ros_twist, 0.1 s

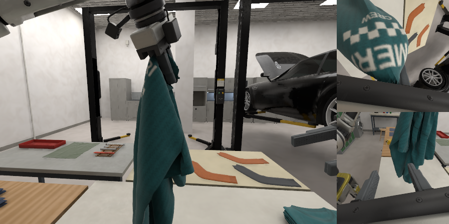R 403 -196 1314, -2 96 -28, 96 10 26, 60. L 501 56 1449, 53 -26 -81, 78 -22 58, 7. Base. Head 8 8. Camera 132 13 1415, 98 14 -14, 14 -99 0

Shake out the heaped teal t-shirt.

right_twist: {linear: {x: 0.054, y: 0.049, z: -0.018}, angular: {x: 0.42, y: 0.28, z: -0.41}}
right_gripper: {position: 0.057}
left_twist: {linear: {x: -0.017, y: -0.006, z: -0.047}, angular: {x: -0.06, y: 0.32, z: 0.29}}
left_gripper: {position: 0.005}
cmd_vel: {linear: {x: 0.000, y: 0.000}, angular: {z: 0.00}}
head: {pan: 0.00, tilt: 0.00}
